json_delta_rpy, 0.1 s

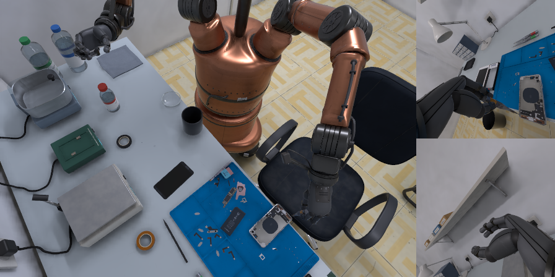R 465 -349 383, 79 60 15, 59 -80 12, 29, tips 13 18 105, 20 60 105, 5 60 105, -9 34 55. L 715 217 150, 7 3 -100, -99 -10 -7, 6, tips 12 -31 104, 18 -50 106, 3 -48 105, -8 -26 62. Camera 874 -42 793, -47 -3 -88, -13 99 3

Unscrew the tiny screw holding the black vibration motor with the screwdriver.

{"left": {"position": {"x": -0.6, "y": 0.0, "z": -3.4}, "rotation": {"roll": -0.6, "pitch": -1.4, "yaw": -4.4}, "grip": 0.00}}
